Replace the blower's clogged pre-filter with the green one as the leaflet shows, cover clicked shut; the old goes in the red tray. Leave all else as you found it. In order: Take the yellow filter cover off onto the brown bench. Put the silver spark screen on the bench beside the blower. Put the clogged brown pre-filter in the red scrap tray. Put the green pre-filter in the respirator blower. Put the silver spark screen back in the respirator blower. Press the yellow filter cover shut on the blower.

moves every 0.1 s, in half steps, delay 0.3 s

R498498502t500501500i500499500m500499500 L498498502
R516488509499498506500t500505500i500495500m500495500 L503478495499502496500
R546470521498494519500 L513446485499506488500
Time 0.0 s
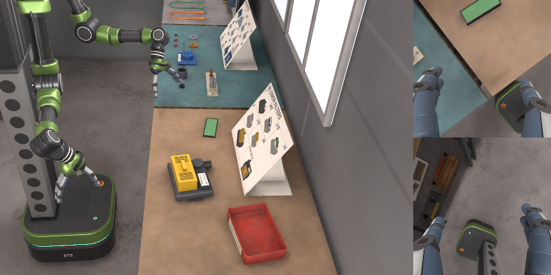C538 R399780529507599485419497442126t500425646i512574647m488574647e360720610 L467769691537592485436513425126t500575645i512426647m488426647e373717727

R573452535496492528500t500504500i500496500m500496500 L519412473500510482500
R592440545493492534500t500501500i500501500m500501500 L521390467499512478500
R600434552487496532500t500508502i500494501m500494501 L518378463499512476500
R602430553482500529500t500502500i500498500m500498500 L513374464498512474500
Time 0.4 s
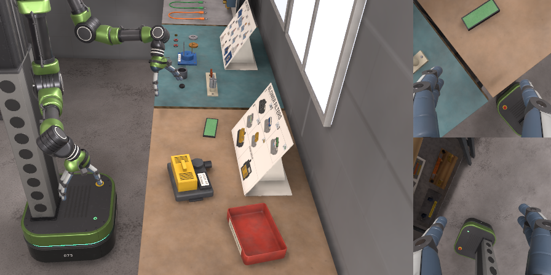C538 R404778531500599485420491440122t500430646i512569647m488569647e360720610 L469763690540590484435516426126t500575645i512426647m488426647e373716726

R600428552476504520500t500508502i500494502m500494502 L504372464498512474500
R600428552472508514500t500497499i500502499m500502499 L497372466498512474500
R599432550468512505500t500506501i500495501m500495501 L491370467498512474500
R601432549467514497500t500496499i500503499m500503499 L485372469498512474500
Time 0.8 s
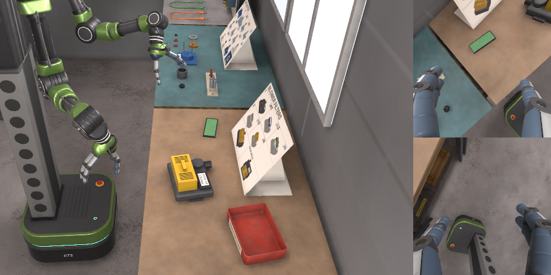C538 R421766539481595476425470440114t500434647i512565647m488565647e365720610 L473742683552583480432526431126t500575645i512426647m488426647e375716725

R603434549464516487500t500504500i500498500m500498500 L479372470498512474500
R601434549465514481500t500496499i500503499m500503499 L472376474498512474500
R599434550466514475500t500497499 L469388478499510476500
R597434550467512471500 L467404483497508478500
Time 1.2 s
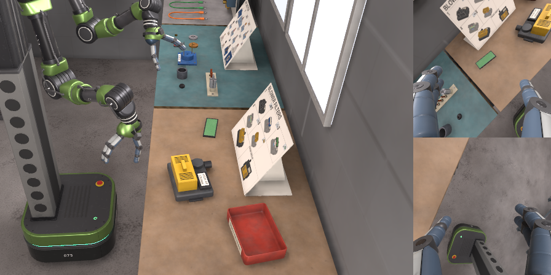C538 R440754547476588460423457453112t500436647i512565648m488565648e371719610 L471719677563574476433536436126t500575645i512426647m488426647e376715722

R594432553470510468500t500498499 L475432489499506486500
R590432554472506465500
R588432556475504462500
R585432559477502460500 L498498502
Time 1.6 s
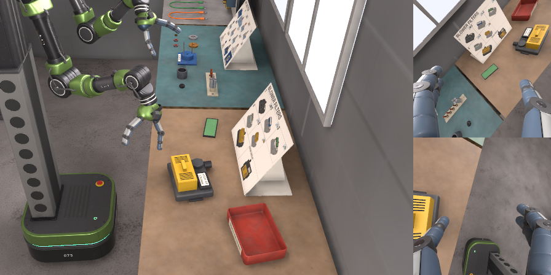C538 R458742555484581443413461469116t500433646i512566647m488566647e376718613 L467699672572564471435545439126t500575645i512426647m488426647e378714720

R581430562478500458500
R574430565481498459500 L497498503
R565434561485496462500 L497498503500500498500
R551444554489496468500
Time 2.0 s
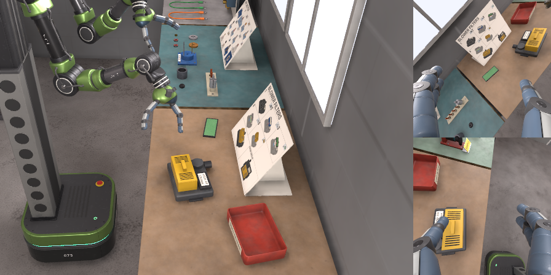C538 R475730565500573432405478477117t500433645i512566647m488566647e379718616 L466697672572563470435546440126t500575645i512426647m488426647e379714719

R533462538493496477500
R515480521495498489500
R504492507
hold
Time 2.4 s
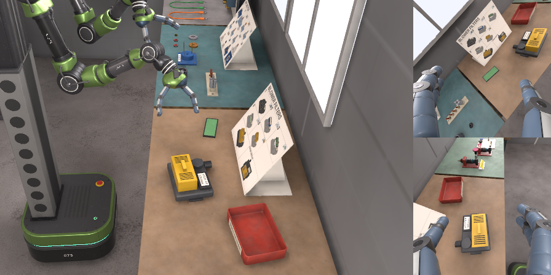C538 R487719575516565426403497476117t500433645i512566647m488566647e382717619 L466697672573562470435547440126t500575645i512426647m488426647e378714719

hold
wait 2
L496498501
R495496503 L495498503
hold
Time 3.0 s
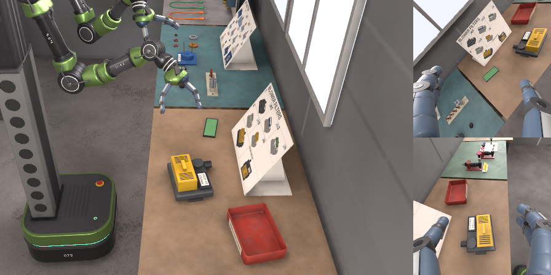C538 R488717576519564425403500476117t500433645i512566647m488566647e382717620 L466697672573562470435547440126t500575645i512426647m488426647e378714719

L495498503
hold
hold
hold
R496502501 L498502500
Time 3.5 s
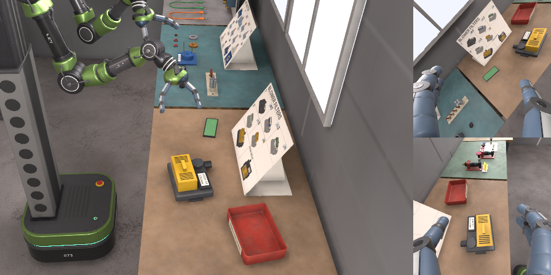C538 R488717577519564425403500476117t500433645i512566647m488566647e382717620 L466696672573562470435547440126t500575645i512426647m488426647e378714720

R496510501e502510500 L498510500e502510500
R496522501e502524500 L496522501e502522500
R498534500e504538499 L496534501e504538499
R498544500e502546500 L498546502e502546500
R498556500e500550500 L498556502e498552502
R498560502e498552500 L498560502e495554503
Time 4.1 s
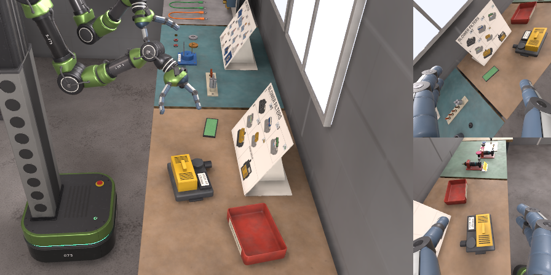C538 R488719577519564425403500476117t500433645i512566647m488566647e381719620 L466698672573562470435547440126t500575645i512426647m488426647e378716720

R497556503e500552500 L496556501e496552501
R497550503e502550500 L496550501e500550500
R496548501e502550500 L496550501e502550500
R498550500e502550500 L498550502e502550500
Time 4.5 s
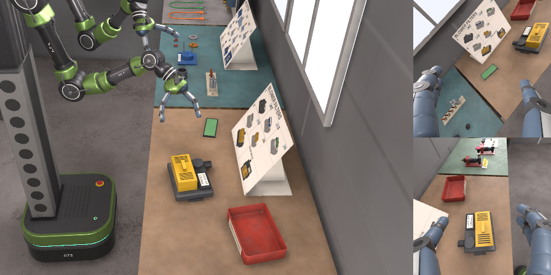C538 R488729577519564425403500476117t500433645i512566647m488566647e381728620 L466708672573562470435547440126t500575645i512426647m488426647e377725720

R498550500e502550500 L498552502e502550500
R498548500e502550500 L498548502e504550499
R498546500e502550500 L496548501e502550500
R496548501e502550500 L496548501e502550500
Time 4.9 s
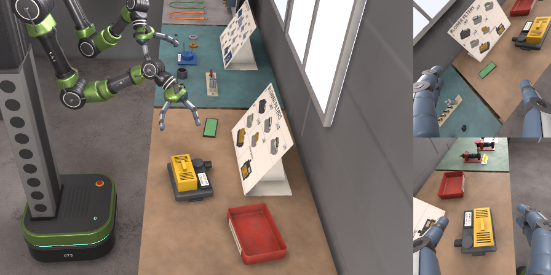C538 R488738577519564425403500476117t500433645i512566647m488566647e381737620 L465718672573562470435547440126t500575645i512426647m488426647e377734720

R497548503e502550500 L496548501e502550500
R497548503e502550500 L498548500e504550499
R498548502e502550500 L498550500e502550500
R498548500e502550500 L498550502e502550500
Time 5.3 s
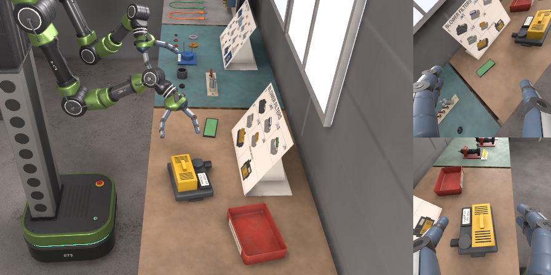C538 R488747577519564425403500476117t500433645i512566647m488566647e381746620 L466727672573562470435547440126t500575645i512426647m488426647e377743720

R498550500e502550500 L497550503e502550500
R498548500e502550500 L497548503e502550500
R498546500e504550499 L496546501e504550499
R498540500e506550501 L498540500e510548498
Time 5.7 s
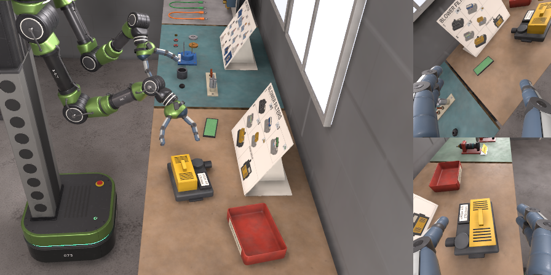C538 R488756577519564425403500476117t500433645i512566647m488566647e381755620 L466736672573562470435547440126t500575645i512426647m488426647e377752720

R498528500e506542501 L498530500e512540497
R498516502
R498504502
hold
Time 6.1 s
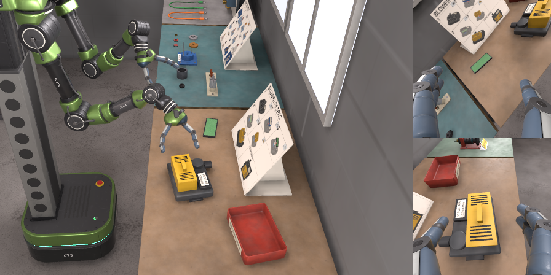C538 R488765577519564425403500476117t500433645i512566647m488566647e381764620 L465744672573562470435547440126t500575645i512426647m488426647e377761720

hold
hold
hold
R507524486t500505500i500496500m500496500
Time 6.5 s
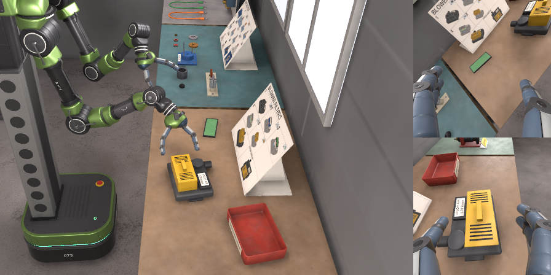C538 R488767577519564425403500476117t500433645i512566647m488566647e382767620 L466746672573562470435547440126t500575645i512426647m488426647e378764719

R516548472
R520570463t500505500m500496500
R516574464t500505500i500496500m500496500 L498500500
R511570469t500505500i500496500m500496500
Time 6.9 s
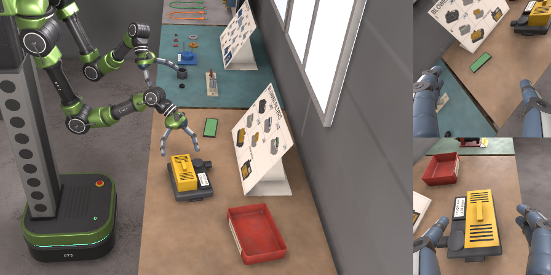C538 R489769575518564425403500476113t500435646i512564647m488564647e382767619 L465746672573562470435547440126t500575645i512426647m488426647e378764720

R505558476t500505500
R501534487t500505500i500496500m500496500
R499514494t500505500i500496500m500496500
Rt500505500i500496500m500496500
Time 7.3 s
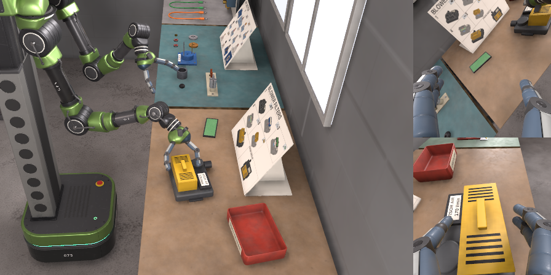C538 R492782569518564425403500476102t500441646i512560647m488560647e381767618 L466746672573562470435547440126t500575645i512426647m488426647e378764720

Rt500505500i500496500m500496500
Rt500505500i500496500m500496500
Rt500505500i500496500m500496500
Rt500505500i500496500m500496500
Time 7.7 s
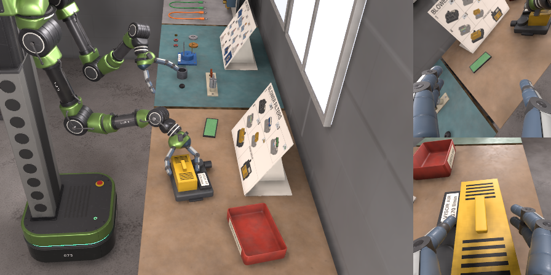C538 R492786568519564425403500476092t500447645i512556647m488556647e381767618 L465746672573562470435547440126t500575645i512426647m488426647e378764720

Rt500505500i500496500m500496500
Rt500505500i500496500m500496500
Rt500505500i500496500m500496500
Rt500505500i500496500m500496500
Rt500499500i500496500m500496500
Rt500499500i500495500m500495500
Ri500495500m500495500
Ri500495500m500495500
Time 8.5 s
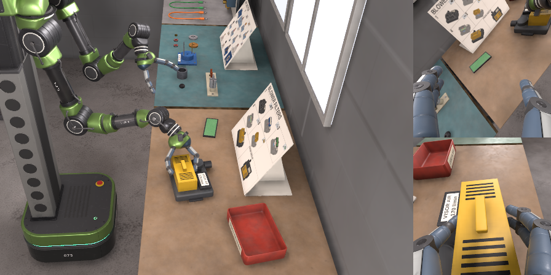C538 R492786568519564425403500476074t500456646i512547647m488547647e381767618 L466746672573562470435547440126t500575645i512426647m488426647e378764720

Ri500500499m500500499
Rt500513499i500492499m500492499
Rt500526496i500483498m500483498
R498494502t500534491i500475496m500475496
R497490503t500532492i500475496m500475496
R497482503t500533491i500472495m500472495
R497476503
R497478503
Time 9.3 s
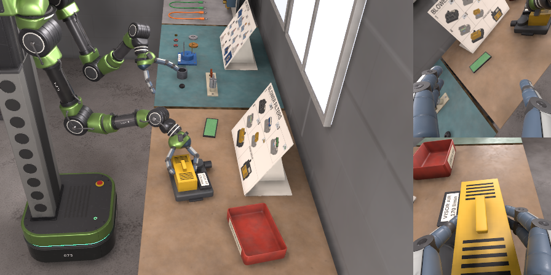C538 R492786567519564425403500476068t500458645i512543646m488543646e381767618 L466747672573562470435547440126t500575645i512426647m488426647e378764720

hold
hold
hold
hold
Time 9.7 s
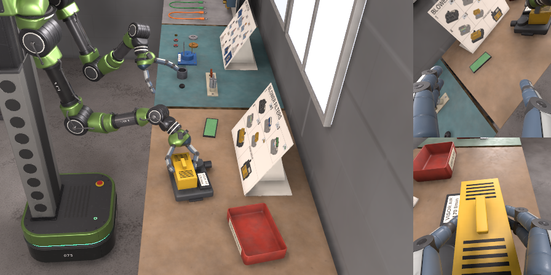C538 R492783568519564425403500476067t500458645i512543646m488543646e381767618 L465746672573562470435547440126t500575645i512426647m488426647e378764720

R496468501
R498438498
R505412485
R512410462
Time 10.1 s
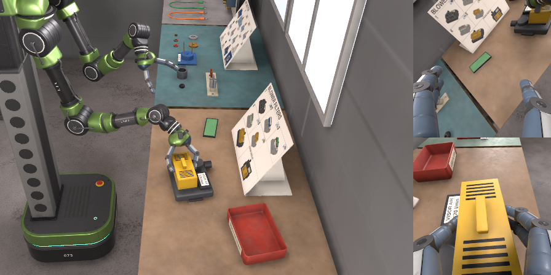C538 R492783568518564425403500476067t500459645i512543646m488543646e381767618 L466746672573562470435547440126t500575645i512426647m488426647e378764720

R521434430
R532466405
R537492389
R540500385502500500500
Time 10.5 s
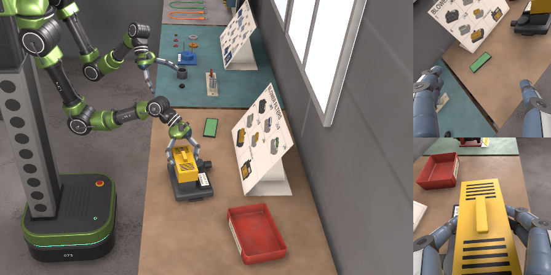C538 R493770565519564425403500476067t500459645i512543646m488543646e386766616 L465746672573562470435547440126t500575645i512426647m488426647e378764720

R538504385
R538504385
R538506385
R538508387
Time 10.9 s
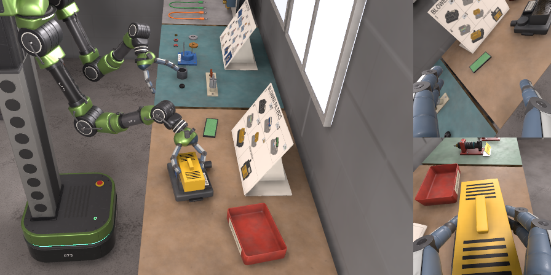C538 R500767546518564425403499476067t500459645i512543646m488543646e395762609 L466747672573562470435547440126t500575645i512426647m488426647e378764720

R537526391
R534546404502498500500
R522574434
R511592465
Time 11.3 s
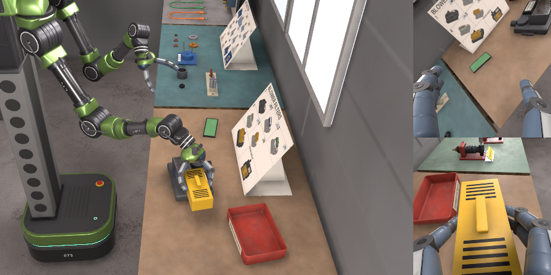C538 R507768525518564426403500476067t500459645i512543646m488543646e404755599 L465746672573562470435547440126t500575645i512426647m488426647e378764720

R502594489
R498582500
R497560503
R497540503
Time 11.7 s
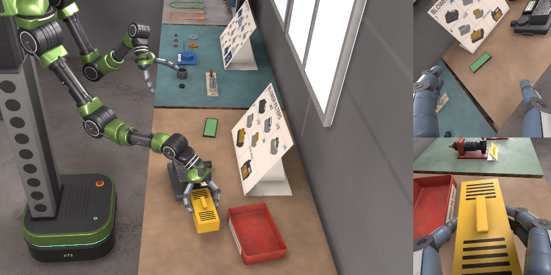C538 R512780511518565426403500476067t500459645i512543646m488543646e409749591 L466746672573562470435547440126t500575645i512426647m488426647e378764720

R498520502
hold
hold
hold
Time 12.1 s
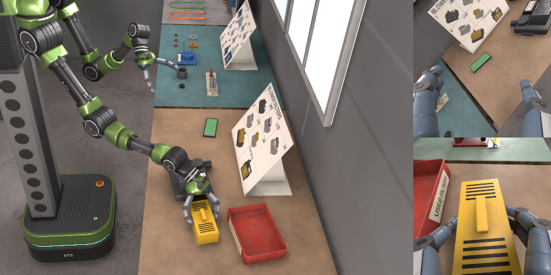C538 R512793511518565426403500476067t500459645i512543646m488543646e410748591 L466746672573562470435547440126t500575645i512426647m488426647e378764720

R497496503
Rt500525495i500479497m500479497
R497498503t500509499i500493500m500493500
Rt500499500i500501500m500501500
R498498502t500498500i500502500m500502500
Rt500497500i500503500m500503500
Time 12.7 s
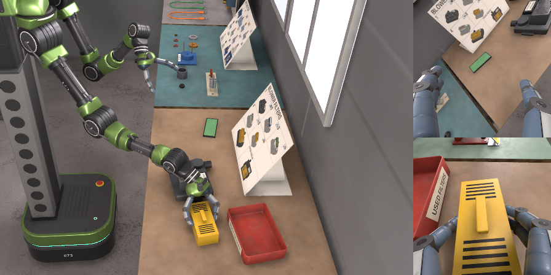C538 R512794511519565426403500475067t500459645i512543646m488543646e410748591 L466746672573562470435547440126t500575645i512426647m488426647e378764720

R498494500t500496500i500504500m500504500
R498490500t500490500i500509500m500509500
R496468501i500506500m500506500
R497442503502500500500t500494500
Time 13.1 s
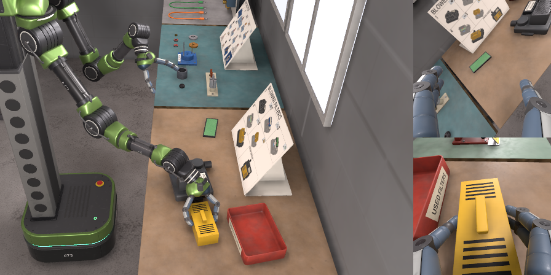C538 R512794511519565426403500475072t500456645i512545646m488545646e410748591 L466746672573562470435547440126t500575645i512426647m488426647e378764720

R495412507511500502500
R493396516522500505500t500500501
R484402540533500509500
R474422569539500512500
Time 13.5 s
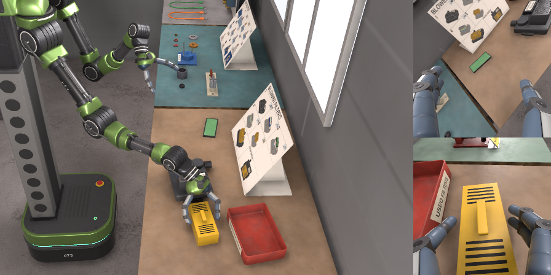C538 R512790511519565427403500475088t500447645i512552646m488552647e409749591 L466746672573562470435547440126t500575645i512426647m488426647e378764720

R465452592544500513500
R462474605544500513500
R459492610544500513500
R459498610546502514500
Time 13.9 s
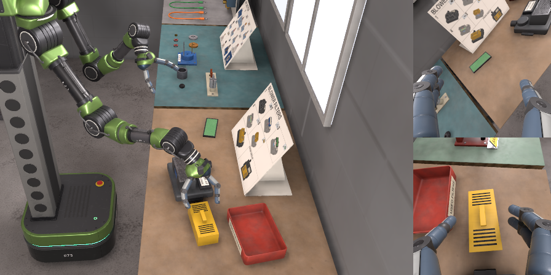C538 R510774517516577439403500475088t500447646i512552646m488552647e410747590 L466746672573562470435547440126t500575645i512426647m488426647e378764720

R456502608546502514500
R459500610546500514500
R459502610546500512500
R460502607544500513500
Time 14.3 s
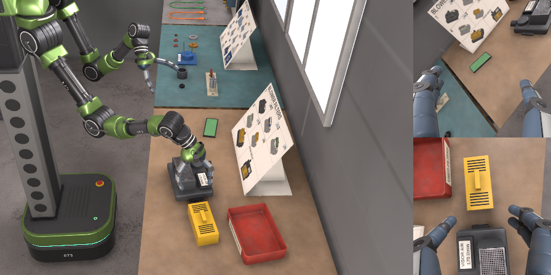C538 R503771536510592462403500475088t500447646i512552646m488552647e409749593 L466746672573562470435547440126t500575645i512426647m488426647e378764720

R464504594535500511500
R472502578526500508500
R480502549
hold
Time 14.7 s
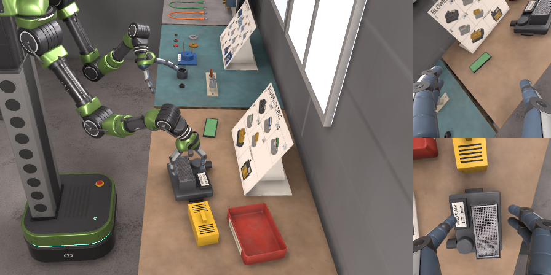C538 R496772556503599488403500475088t500447646i512552646m488552647e407752595 L466746672573562470435547440126t500575645i512426647m488426647e378764720

R495498507
hold
hold
hold
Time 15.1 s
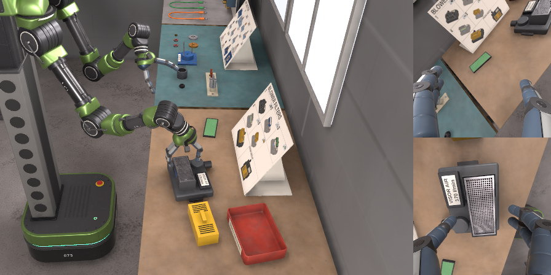C538 R492772566499600499403499475088t500447646i512552646m488552647e406753597 L465746672573562470435547440126t500575645i512426647m488426647e378764720

hold
R498496502
hold
hold
R498498502
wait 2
R498520502t500504500i500495500m500495500
R498544502
R497558503t500504500i500495500m500495500
R497552503t500504500i500495500m500495500
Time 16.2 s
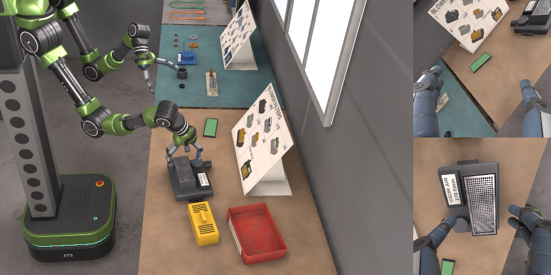C538 R493772567499600499403499475088t500447646i512552646m488552647e406753597 L466746672573562470435547440126t500575645i512426647m488426647e378764720

R497534503t500504500i500495500m500495500
Rt500504500i500495500m500495500
Rt500504500i500495500m500495500
Rt500504500i500495500m500495500
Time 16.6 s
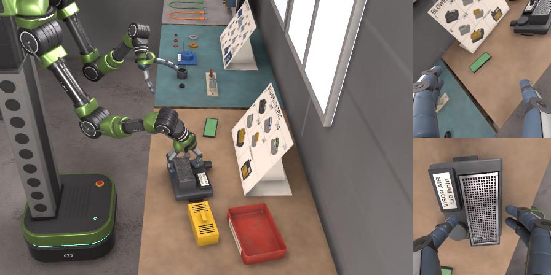C538 R493781567499600499403499475079t500451646i512547646m488547646e403755598 L466746672573562470435547440126t500575645i512426647m488426647e378764720

Rt500504500i500495500m500495500
Rt500505500i500495500m500495500
Rt500505500i500495500m500495500
Rt500505500i500495500m500495500
Rt500505500i500495500m500495500
